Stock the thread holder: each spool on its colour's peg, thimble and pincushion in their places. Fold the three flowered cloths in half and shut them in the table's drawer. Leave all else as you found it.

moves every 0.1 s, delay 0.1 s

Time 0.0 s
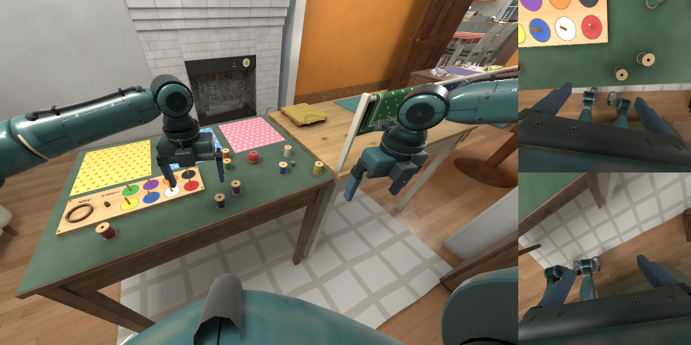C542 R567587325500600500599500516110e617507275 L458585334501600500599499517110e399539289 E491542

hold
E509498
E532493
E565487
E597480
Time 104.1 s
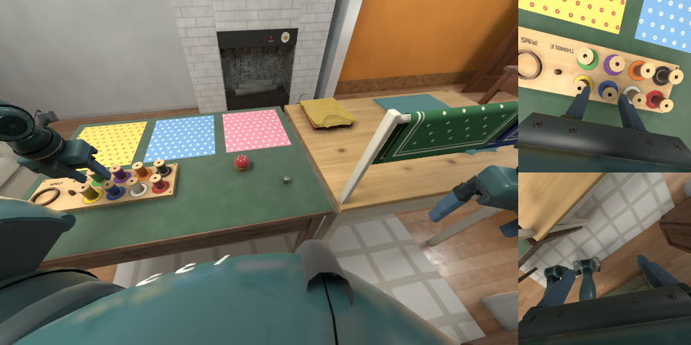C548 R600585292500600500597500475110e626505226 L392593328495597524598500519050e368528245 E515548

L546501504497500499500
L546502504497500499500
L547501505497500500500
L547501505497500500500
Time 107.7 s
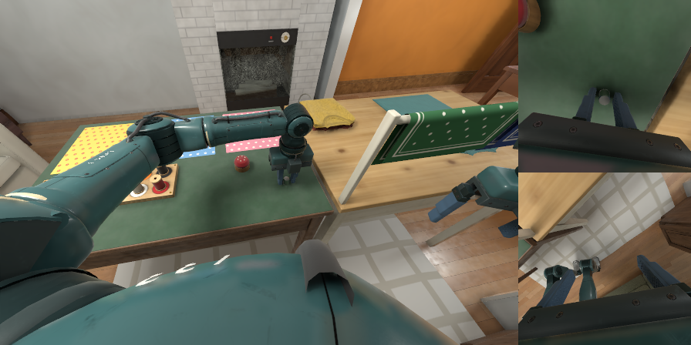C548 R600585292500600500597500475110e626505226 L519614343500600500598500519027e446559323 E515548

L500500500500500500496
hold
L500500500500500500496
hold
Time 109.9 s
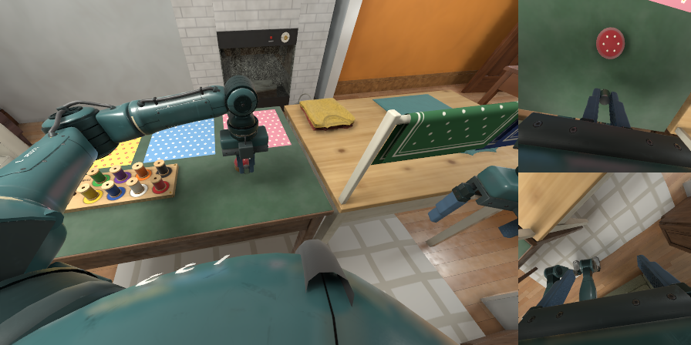C548 R600585292500600500597500475110e626505226 L486597339501600501598499518018e414552319 E515548

L455498496
L455498496499499500500
L455498496
L456498496
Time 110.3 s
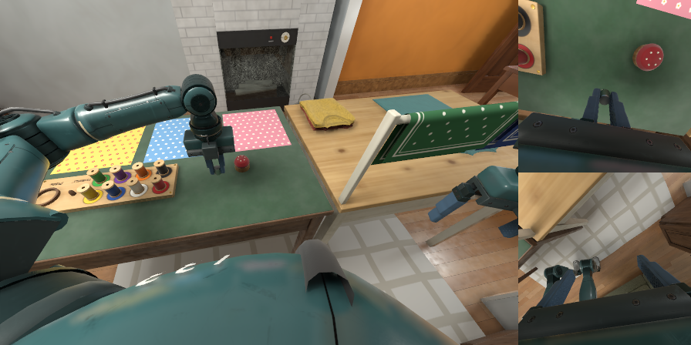C548 R600585292500600500597500475110e626505226 L466596337501600500598499519018e397550309 E515548

L456499496
L455499496
L456500496
L456500496
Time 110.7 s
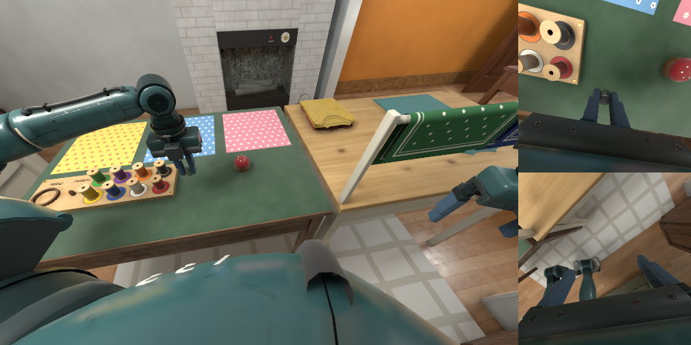C548 R600585292500600500597500475110e626505226 L446596335501600500598499519018e383546295 E515548

L455500497
L455501496
L455501496
L455500496
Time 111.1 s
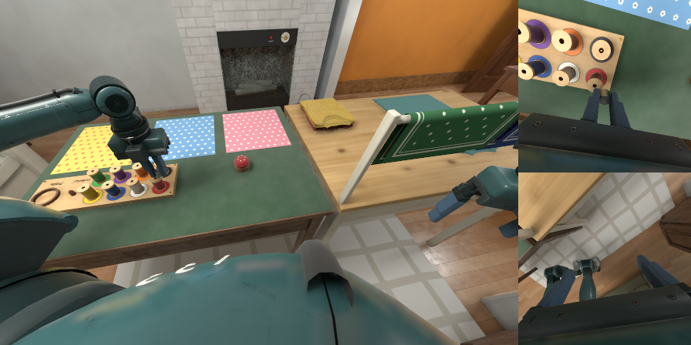C548 R600585292500600500597500475110e626505226 L426596333500600500598500519018e374541280 E515548

L456500496
L455500496
L455500497
L455500497e495493477
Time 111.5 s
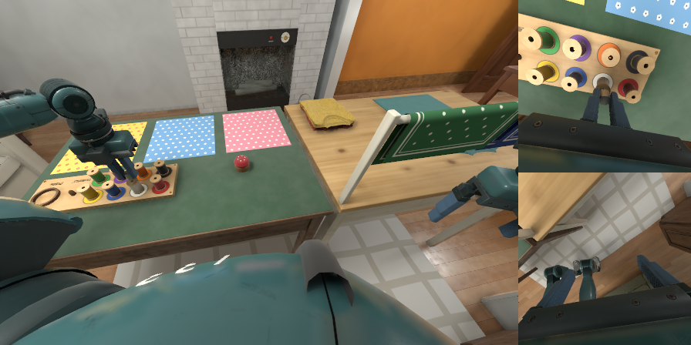C548 R600585292500600500597500475110e626505226 L406596331500600500598500519018e369535266 E515548

L455501496e497496481
L455500496
L455500496
L455501496
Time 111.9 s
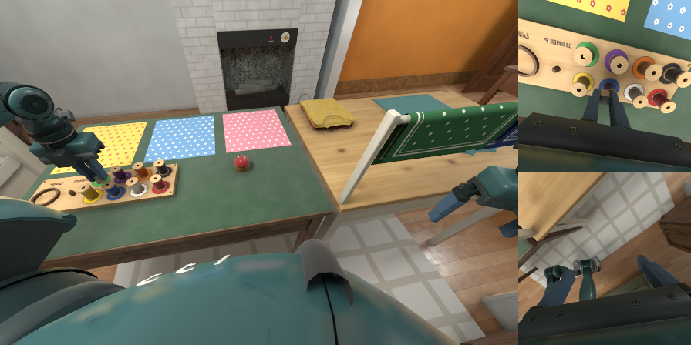C548 R600585292500600500597500475110e626505226 L387596329500600500598500519018e368532257 E515548

L459502496
L464505497
L472509498
L479512498
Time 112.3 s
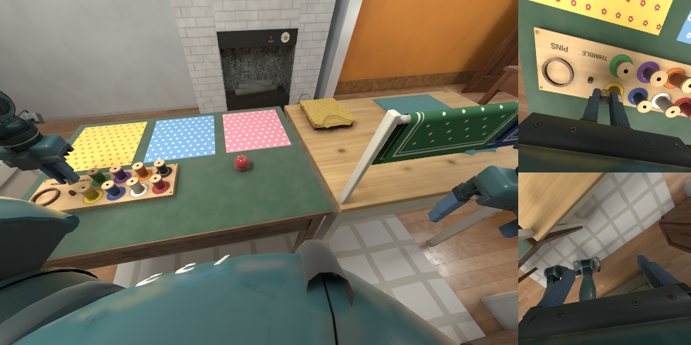C548 R600585292500600500597500475110e626505226 L368597328500600500598500519018e368530254 E515548

L488513499
L494512500
L498509500
L500505500
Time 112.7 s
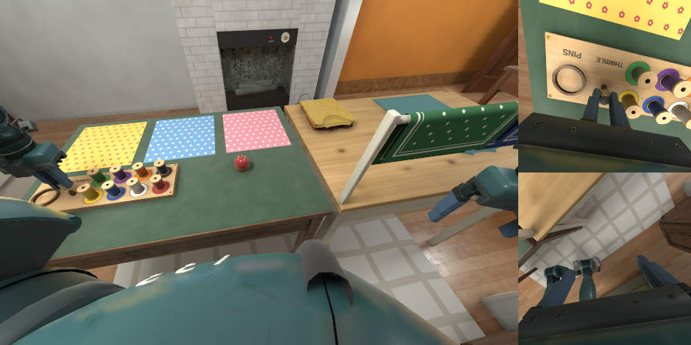C548 R600585292500600500597500475110e626505226 L362602327500600500598500519018e368530254 E515548

L501502500
L500501500
hold
L500500500
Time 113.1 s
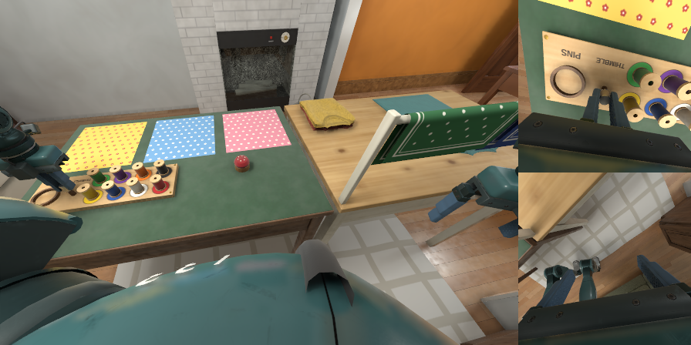C548 R600585292500600500597500475110e626505226 L362604327500600500598500519018e368530254 E515548

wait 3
L500501500
L500503500
L500504500
L500504500
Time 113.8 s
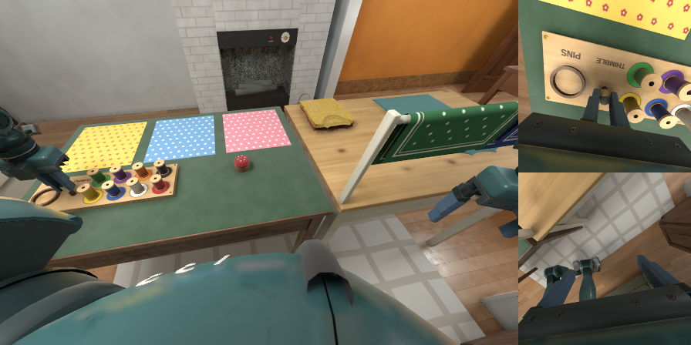C548 R600585292500600500597500475110e626505226 L362604327500600500598500519018e368530255 E515548

L500504500
L500505500
L500505500
L500505500
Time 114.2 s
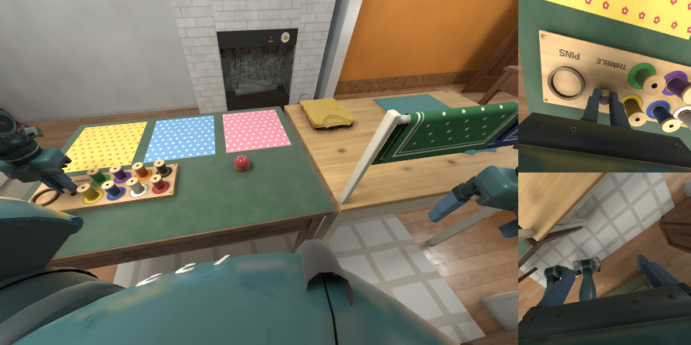C548 R600585292500600500597500475110e626505226 L362606327500600500598500519018e368530255 E515548

L500504500
L500504500
L500504500
L500504500
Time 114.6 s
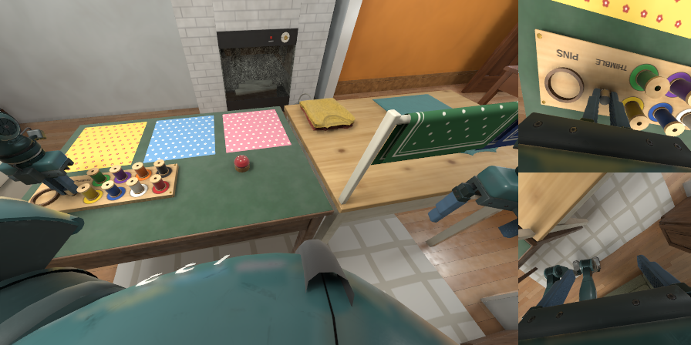C548 R600585292500600500597500475110e626505226 L362608327500600500598500519018e368531256 E515548

L500503500
L500502500
hold
hold
L500500500
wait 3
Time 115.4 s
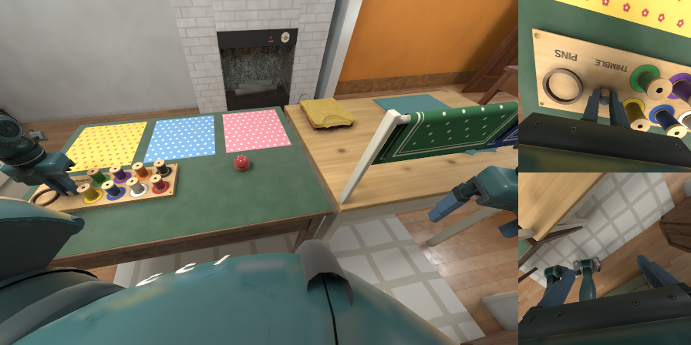C548 R600585292500600500597500475110e626505226 L362609327500600500598500519018e368531256 E515548

L500500500500500500518
hold
hold
hold
hold
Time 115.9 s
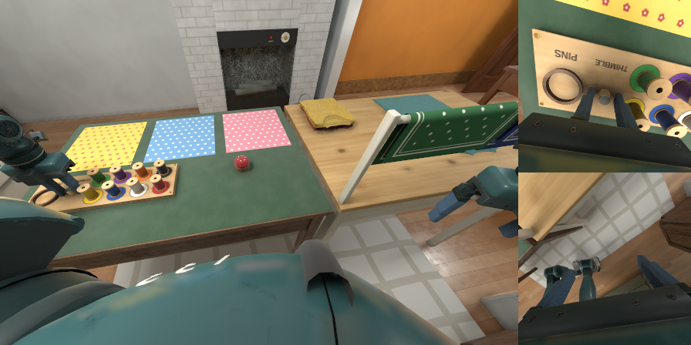C548 R600585292500600500597500475110e626505226 L362609327500600500598500519036e368531256 E515548

hold
L500497500
L500493500500500500507
L501485500
L503478501500500500509
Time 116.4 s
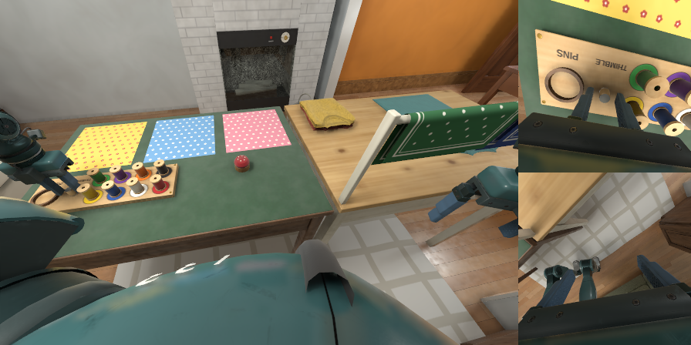C548 R600585292500600500597500475110e626505226 L362607327500600500598500519043e368531256 E515548

L509475503
L517475505500500500503
L528480507
L537487509500500499503
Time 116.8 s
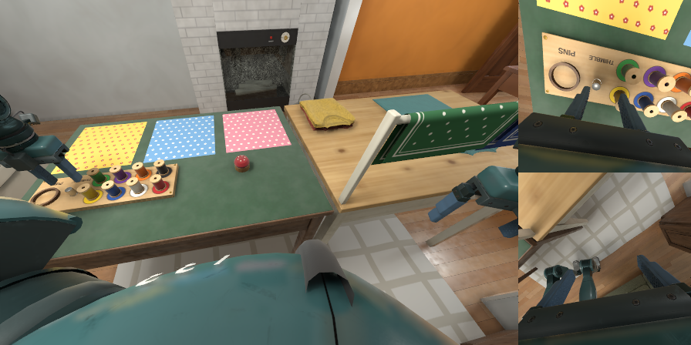C548 R600585292500600500597500475110e626505226 L368596329500600501598500519051e368530254 E515548

L544493511
L547498512499500500503
L547501512
L547501512500500500503
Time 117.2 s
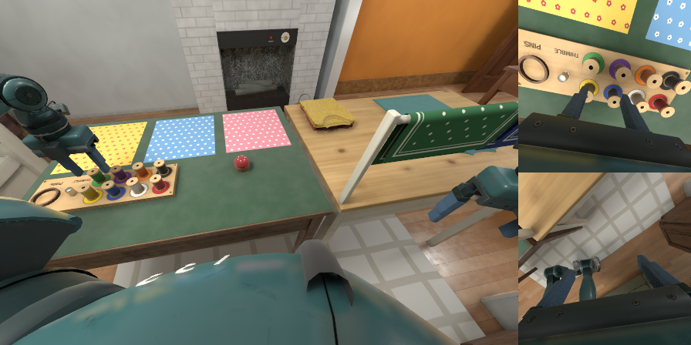C548 R600585292500600500597500475110e626505226 L387594334500600500598500519057e368532260 E515548

L548500512
L548500512500500499504
L548500512
L547501512500500500503
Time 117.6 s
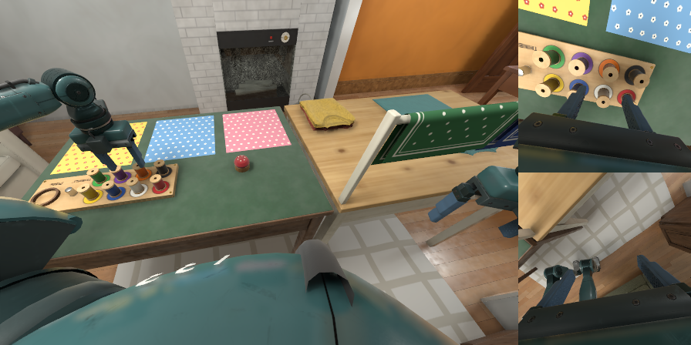C548 R600585292500600500597500475110e626505226 L408594339500600500598500519064e371537272 E515548

L548501512
L547500511500501500503e519510535
L547500512e522509535
L547500512501500500503
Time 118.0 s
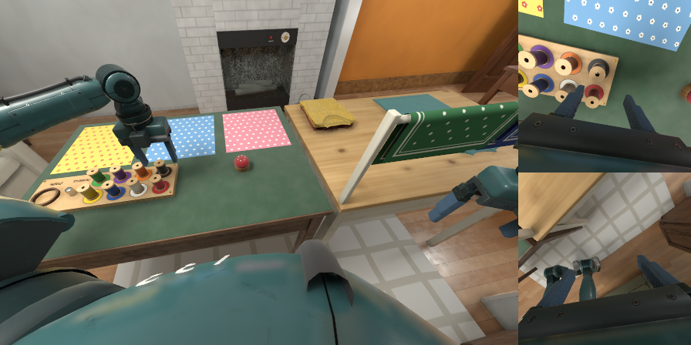C548 R600585292500600500597500475110e626505226 L429594345500600500598500519070e378543287 E515548

L548501512
L548500512500500500503
L548500512
L548501512
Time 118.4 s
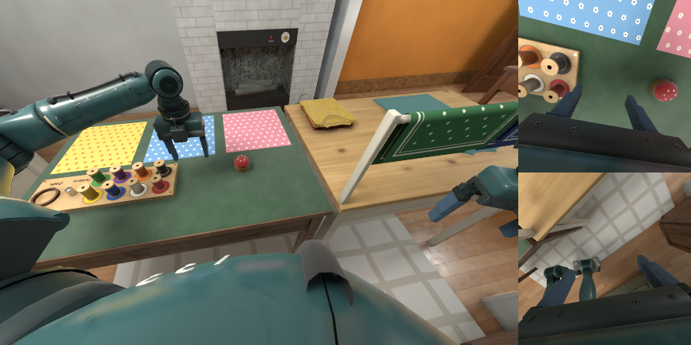C548 R600585292500600500597500475110e626505226 L450594350500600500598500519076e390548303 E515548

L546501512
L546502512
L544507511
L540513510501500500497e533504515
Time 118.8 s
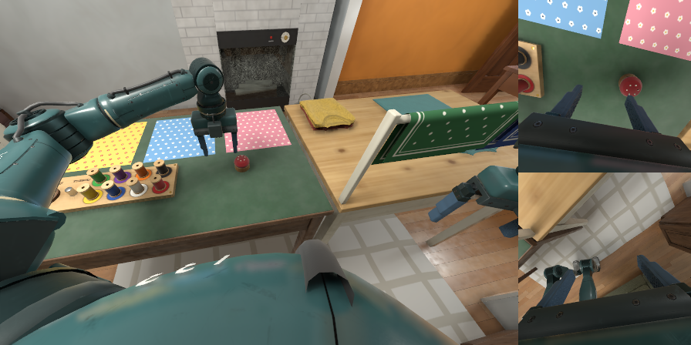C548 R600585292500600500597500475110e626505226 L468595355500600499598500519076e406551315 E515548

L530518507
L521521505501500499495
L512522503
L505521501
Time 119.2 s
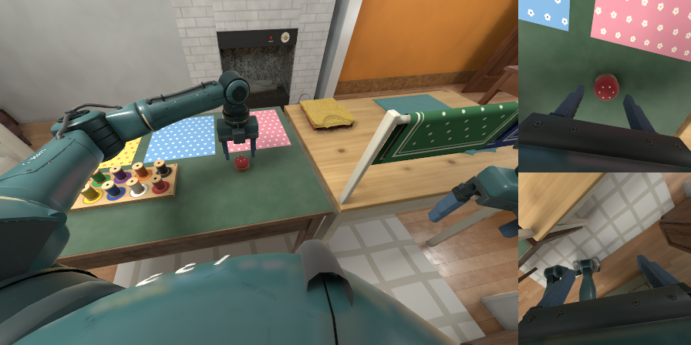C548 R600585292500600500597500475110e626505226 L483603359500600500598500519070e418554320 E515548

L501519501
L500516500
L501510500
L500506500
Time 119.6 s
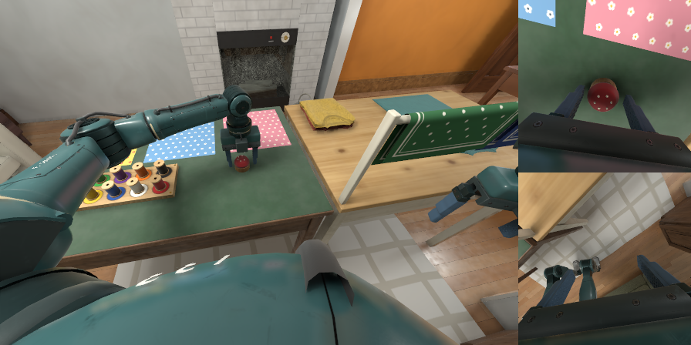C548 R600585292500600500597500475110e626505226 L483611359500600500598500519070e420558319 E515548

L500503500
hold
hold
L500500500500500500494
hold
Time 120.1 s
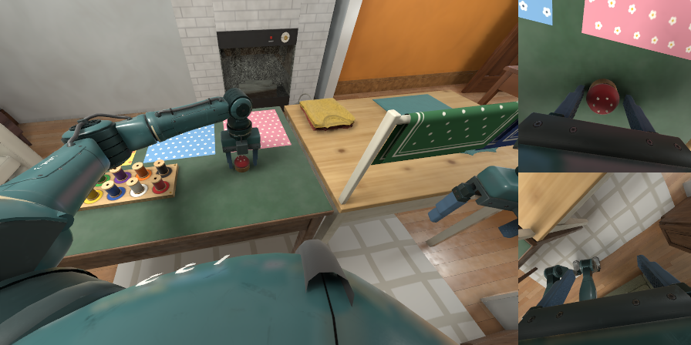C548 R600585292500600500597500475110e626505226 L483612359500600500598500519070e420559319 E515548

L500500500500500500494
hold
L500499500500500500494
hold
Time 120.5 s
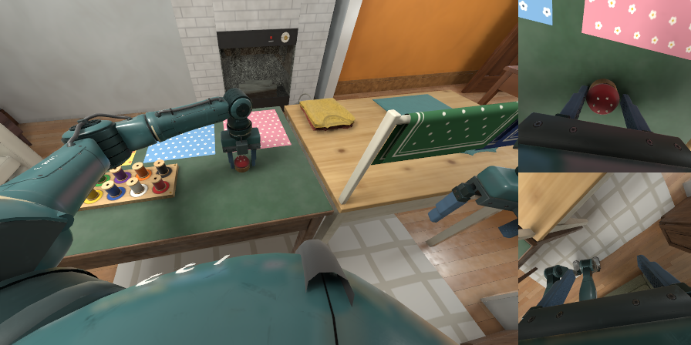C548 R600585292500600500597500475110e626505226 L483612359500600500598500519059e420559319 E515548

L500500500500500500494
hold
L500500500500500500494
hold
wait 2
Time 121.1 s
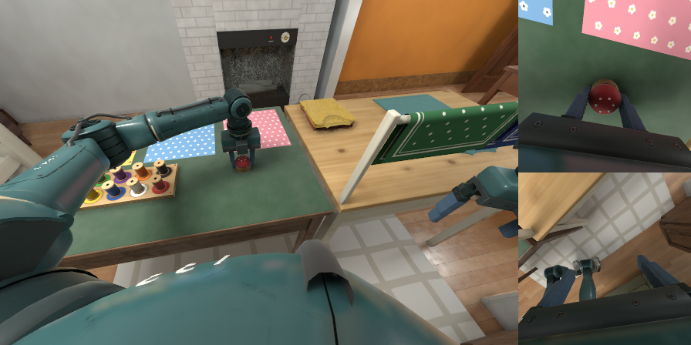C548 R600585292500600500597500475110e626505226 L483612359500600500598500519050e420559319 E515548

L500498500
L500495500
L499489500
L497485499
L491480498
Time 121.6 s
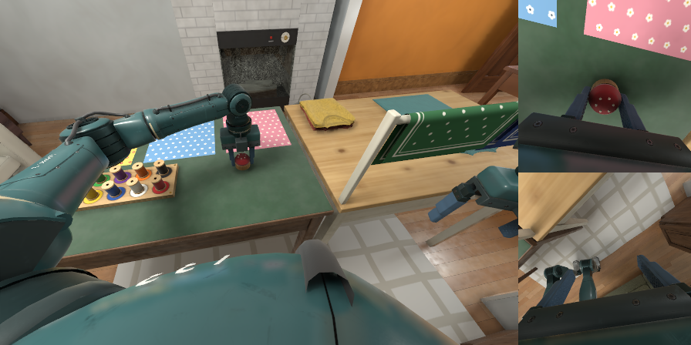C548 R600585292500600500597500475110e626505226 L483609359500600500598500519050e420558319 E515548

L485478497
L477477495
L470478492
L465482491e469488487
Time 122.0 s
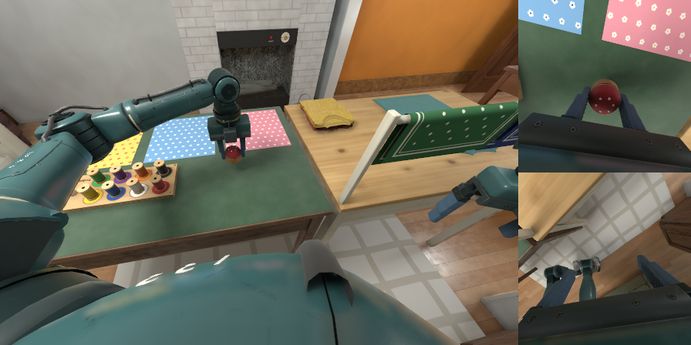C548 R600585292500600500597500475110e626505226 L475599357500600501598499519050e413554318 E515548

L462486491
L460492490
L459497489
L458499489499500500500
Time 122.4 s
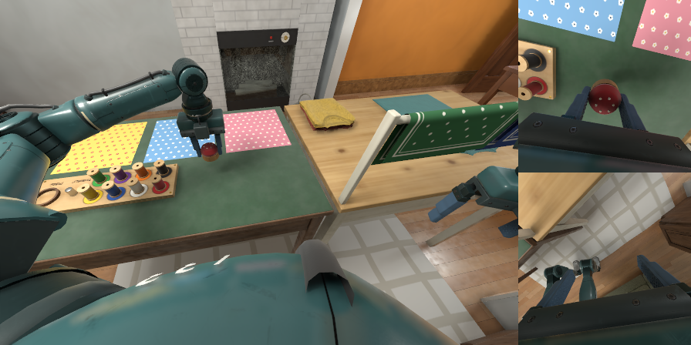C548 R600585292500600500597500475110e626505226 L458594353500600501598499519050e399550310 E515548

L458500490
L458501490
L458500490
L458500490
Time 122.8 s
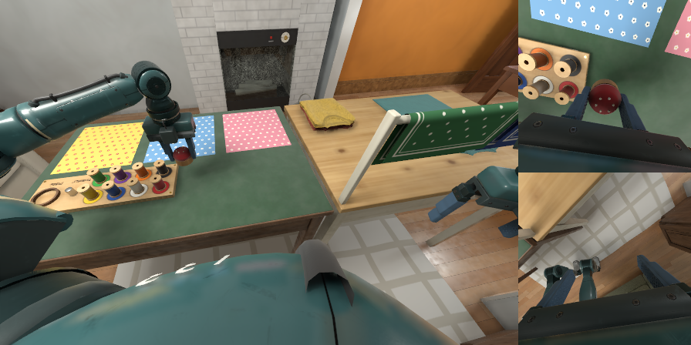C548 R600585292500600500597500475110e626505226 L440594348501600500598499519050e386547299 E515548

L458500489
L457500489
L458500490
L458500490
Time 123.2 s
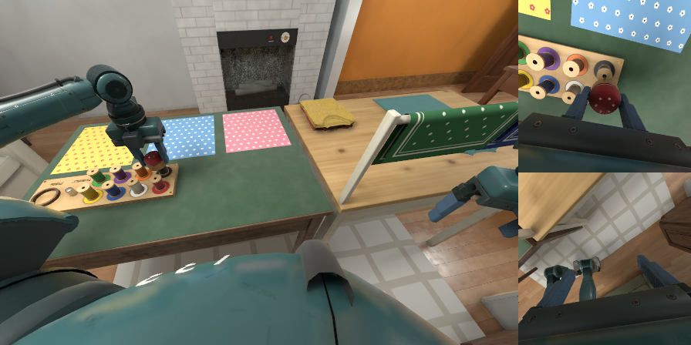C548 R600585292500600500597500475110e626505226 L421594343500600500598500519050e376543285 E515548

L457500490
L457500489
L458500489
L458500490
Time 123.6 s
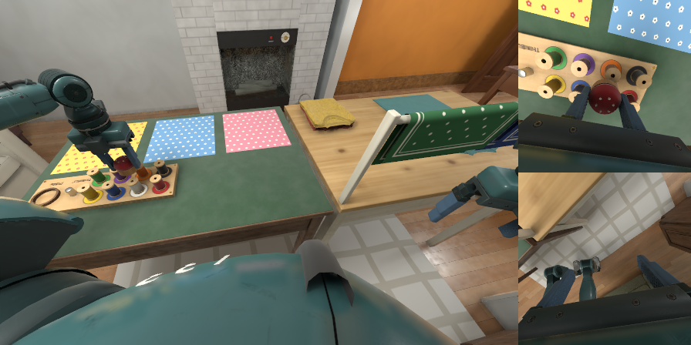C548 R600585292500600500597500475110e626505226 L402594338500600500598500519050e370537271 E515548

L458500490
L458500490e496493479
L457500490e497495481
L458500490
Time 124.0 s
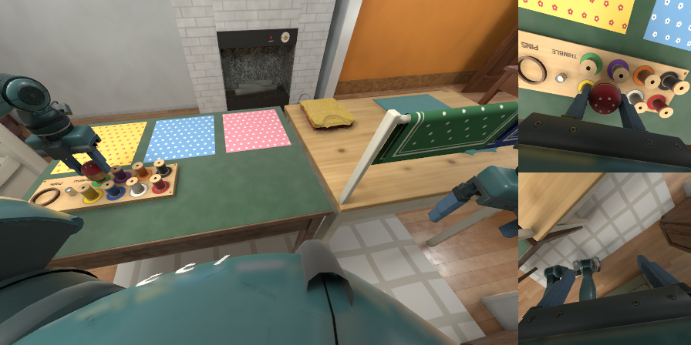C548 R600585292500600500597500475110e626505226 L383594333500600500598500519050e368532261 E515548

L458500489
L458500489
L458500490
L460501490
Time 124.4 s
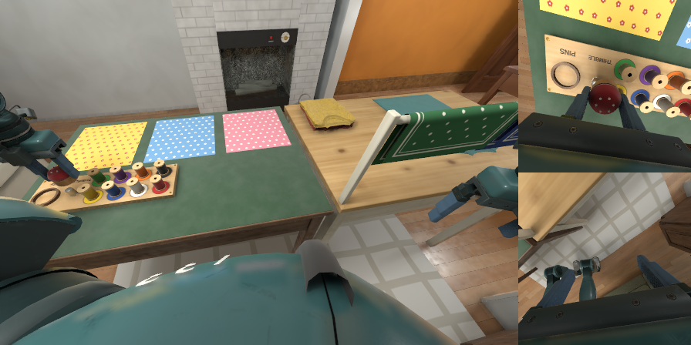C548 R600585292500600500597500475110e626505226 L365594328500600500598500519050e368530254 E515548

L462503491
L468506492
L476510494
L484514496
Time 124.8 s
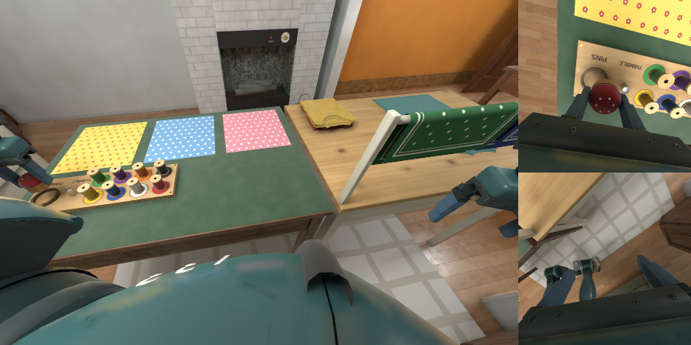C548 R600585292500600500597500475110e626505226 L349596324500600500598500519050e368529252 E515548

L489516498
L493514498
L496512499
L499508500
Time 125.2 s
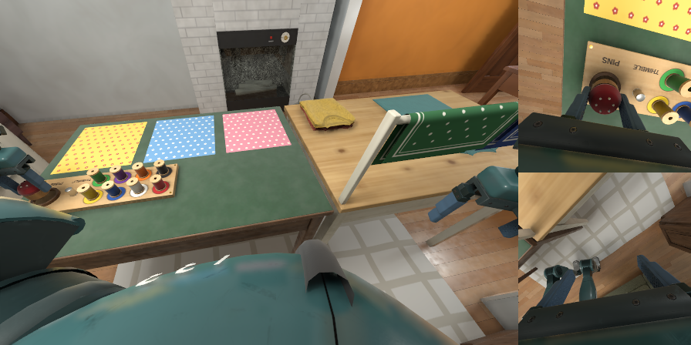C548 R600585292500600500597500475110e626505226 L345602323500600500598500519050e368529254 E515548

L500505500
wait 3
L500500500
hold
L501500500
L501501500
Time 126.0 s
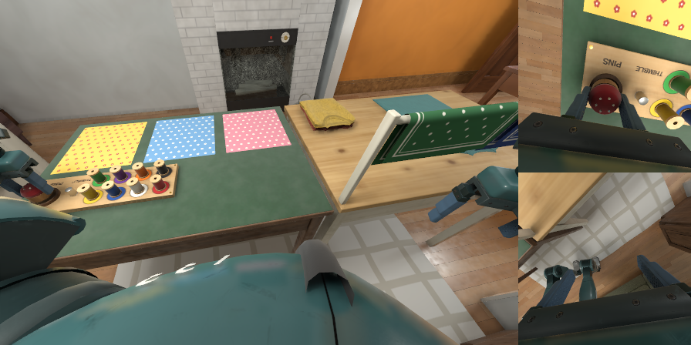C548 R600585292500600500597500475110e626505226 L345604323500600500598500519050e368530254 E515548

hold
L501501500
L501502500
L501503499
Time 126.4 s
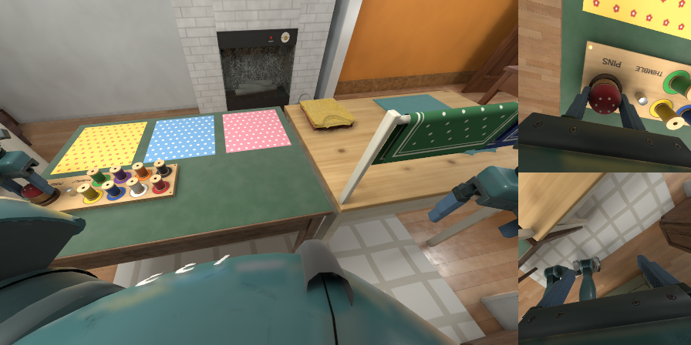C548 R600585292500600500597500475110e626505226 L345605323500600500598500519050e368530254 E515548

L500503499
L500503500
L500503500
L500503500
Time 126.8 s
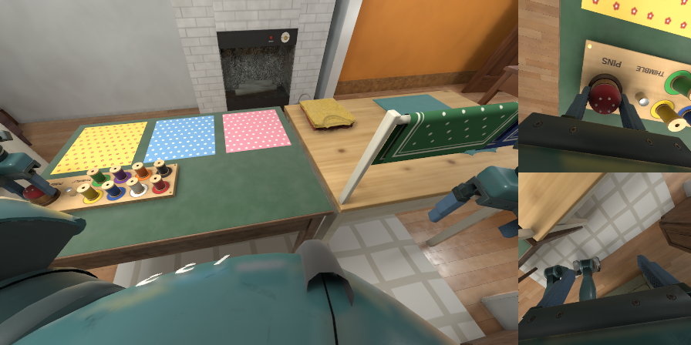C548 R600585292500600500597500475110e626505226 L345606323500600500598500519050e368530255 E515548

L500503500
L500503500
L500502500
L500501500
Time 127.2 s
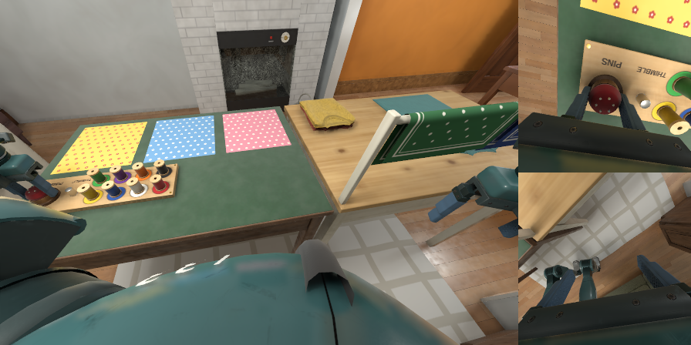C548 R600585292500600500597500475110e626505226 L345607323500600500598500519050e368530255 E515548

L500501500
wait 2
L500501500499500499518
hold
L500501500500500500500
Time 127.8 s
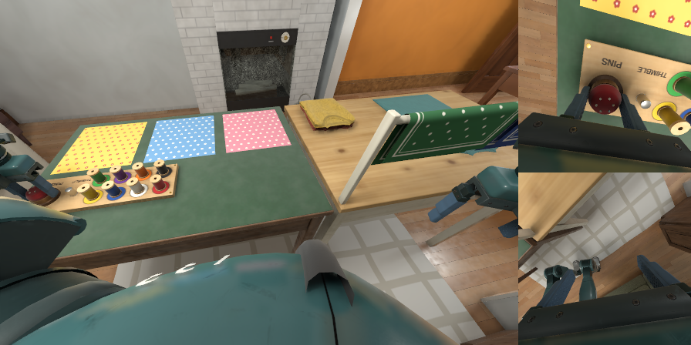C548 R600585292500600500597500475110e626505226 L345608323500600500598500519057e368530255 E515548

L500500500
hold
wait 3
L500496500
L500492500
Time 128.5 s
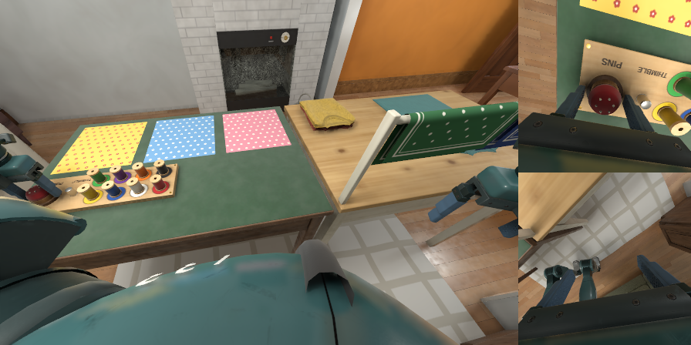C548 R600585292500600500597500475110e626505226 L345608323500600500598500519068e368530255 E515548

L500485500
L501479500
L507474501e500499491
L514473501
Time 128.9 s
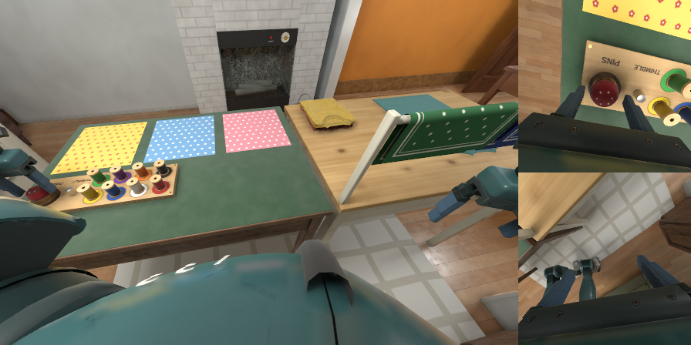C548 R600585292500600500597500475110e626505226 L345602323500600500598500519068e368529254 E515548

L523474502
L531476502
L538480503500499500500
L541484503500497500500
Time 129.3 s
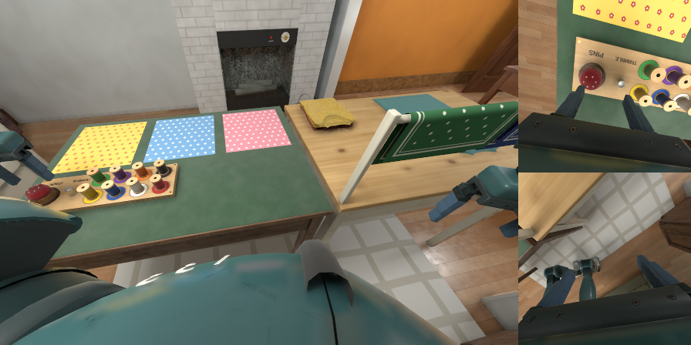C548 R600585292500600500597500475110e626505226 L355590324500600500598500519068e368528250 E515548

L544487503500496499500
L546491503499495499500
L546494503499493500500
L547495503500493500500
